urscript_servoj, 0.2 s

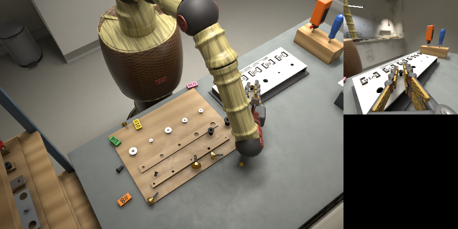R joints -7 66 11 70 47 104 23, 511 257 69, -77 62 -16, 63 78 1, 15. Torso joints 256. Base. Camera 1026 -256 891, -55 19 -81, 45 89 -9
servoj([-0.1195, 1.1439, 0.1981, 1.2169, 0.8201, 1.8146, 0.3997])
rq_move(227)
set_torso([0.256])
set_base([0.000, 0.000, 0.0000])

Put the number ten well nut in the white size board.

servoj([-0.1191, 1.1476, 0.1970, 1.2141, 0.8207, 1.8192, 0.4057])
rq_move(215)
